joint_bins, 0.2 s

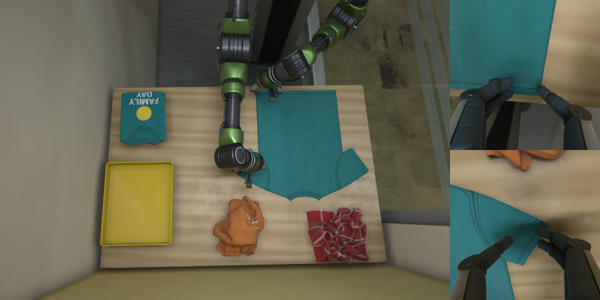R joints -1 43 49 40 -94 89, 702 -136 35, 0 0 -100, 8 -100 0, 38, tips 0 -28 145, 12 27 147, -12 27 147. L joints -37 3 110 28 -85 137, 394 -82 35, -1 1 -100, 8 -100 -1, 38, tips 0 28 146, 12 -27 147, -12 -27 147. Torso joints 569. Base. Camera 879 -219 1093, -22 0 -97, -7 100 1

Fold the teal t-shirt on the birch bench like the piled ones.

128 129 122 128 131 125 77 128 128 128 128 128 128 128 128 128 128 127 125 126 130 127 76 128 128 128 128 128 128 128 128 128 128 128 128 128
